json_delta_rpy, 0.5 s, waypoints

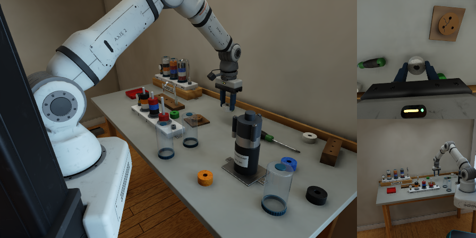R 463 -500 85, 0 0 -100, 86 50 0, 45. Base. Camera -412 -258 465, 90 -3 -44, -6 -100 -6

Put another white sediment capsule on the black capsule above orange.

{"arm": {"position": {"x": 74.0, "y": 164.6, "z": 67.0}, "grip": 0.36}, "base": {"forward": 0.2, "left": 0.0, "turn_left": 0.0}}
